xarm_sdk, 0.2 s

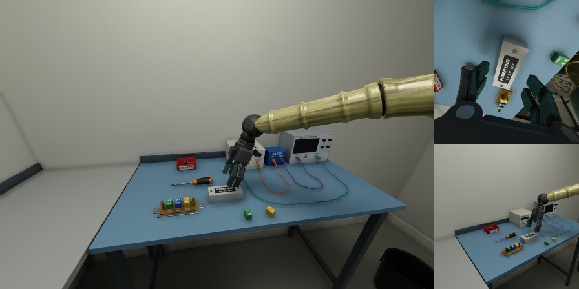R 665 -174 106, 2 34 -94, -100 4 0, 75. Base. Camera 141 -18 482, 91 -17 -39, -18 -98 0
arm.set_servo_cartesian([664.5, -174.0, 106.4, -179.7, 19.9, -92.0])
arm.set_gripper_position(567)
base.move(0.0, 0.0, 0.0)

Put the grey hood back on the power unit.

arm.set_servo_cartesian([664.4, -167.2, 90.3, -179.7, 19.9, -91.9])
